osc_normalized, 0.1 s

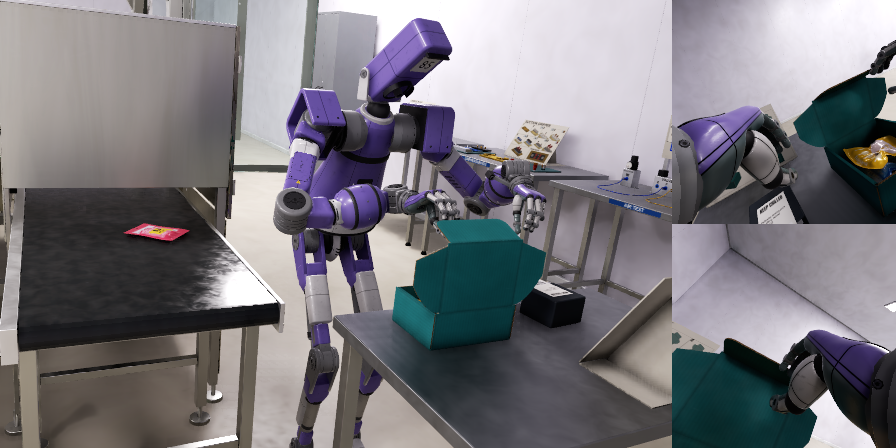R 531 -27 260, 85 5 -52, 52 -7 85, 39, tips 15 20 124, 21 74 125, 3 73 126, -12 75 121. L 497 245 233, 38 -32 -87, -89 14 -44, 32, tips 15 -23 124, 24 -71 125, 6 -70 125, -10 -40 66. Base. Camera 1661 -908 612, -86 44 -26, 43 90 9

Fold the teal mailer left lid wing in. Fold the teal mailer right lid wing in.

[0.004, -0.099, 0.010, 0.078, 0.067, 0.025, 0.18, 0.000, 0.000, 0.000, 0.000, 0.000, 0.000, 0.000, 0.000, 0.000, 0.000, 0.000, 0.000, 0.000, 0.000, 0.000, 0.000, 0.000, 0.000, 0.33, 0.000, 0.000, 0.000, 0.000, 0.000, 0.000, 0.000, 0.000, 0.000, 0.000, 0.000, 0.000, 0.000, 0.000, 0.000]
